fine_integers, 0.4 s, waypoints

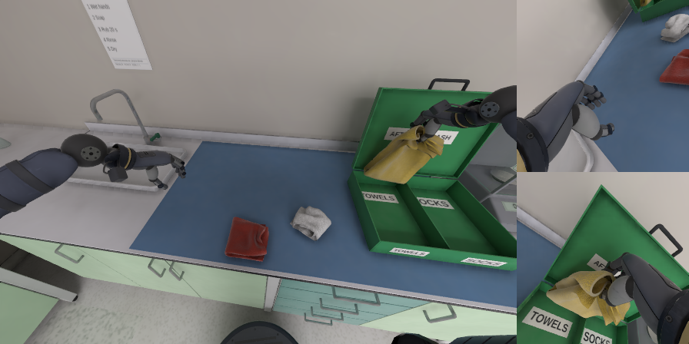R 576 -574 1168, 20 -5 -98, 95 -24 21, 11, tips 8 35 123, 21 60 125, 4 63 125, -13 60 123, -27 59 109. L 552 229 1075, 9 -11 -99, -65 75 -14, 45, tips 15 -17 124, 21 -77 125, 4 -77 126, -13 -78 122, -28 -80 109. Base. Head -6 43. Camera 133 -8 1477, 73 -7 -68, -10 -100 0
57619,-57393,116812,23414,18310,1957,1141,789,3547,12295,2094,6039,12507,450,6337,12534,-1304,6012,12269,-2744,5901,10942,55153,22946,107504,-10855,28940,-2006,4543,1478,-1673,12449,2082,-7717,12521,357,-7715,12577,-1260,-7764,12157,-2767,-7970,10921,0,0,0,-993,7499

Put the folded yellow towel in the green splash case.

57608,-55949,114454,23437,18278,1956,28,1688,5544,11596,2009,5122,12182,423,5724,12305,-1267,5764,12167,-2736,5937,10943,55164,22996,107470,-10855,28940,-2009,4567,1498,-1721,12450,2076,-7671,12520,360,-7720,12573,-1256,-7696,12160,-2757,-7929,10919,-3,0,4,-1027,7498
